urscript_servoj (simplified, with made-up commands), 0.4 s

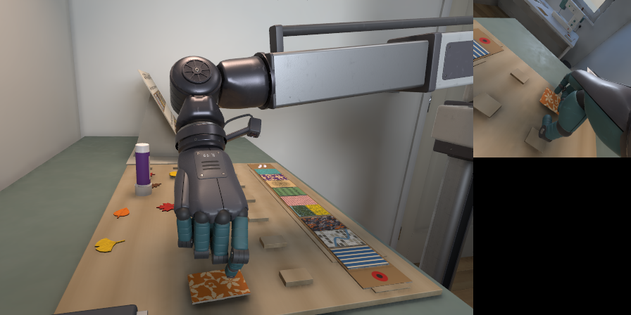R joints 2 81 269 38 -82 -93, 779 91 892, -2 2 -100, 7 100 2, 29, tips 15 15 107, 16 81 107, 7 36 87, -8 32 78, -18 32 70. Torso joints 706. Base. Camera 880 365 1100, -37 -89 -26, -93 36 5
servoj([0.0339, 1.4159, 0.269, 0.6699, -1.4396, -1.6246])
rq_move(176)
set_thumb([0.015, 0.015, 0.107])
set_index([0.016, 0.081, 0.107])
set_middle([0.007, 0.036, 0.087])
set_ring([-0.008, 0.032, 0.078])
set_little([-0.018, 0.032, 0.070])
set_torso([0.706])
set_base([0.000, 0.000, 0.0000])

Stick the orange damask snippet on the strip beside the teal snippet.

servoj([0.0067, 1.4013, 0.283, 0.6767, -1.4057, -1.6211])
rq_move(177)
set_thumb([0.015, 0.014, 0.107])
set_middle([0.007, 0.036, 0.086])
set_ring([-0.008, 0.032, 0.077])
set_little([-0.018, 0.033, 0.070])
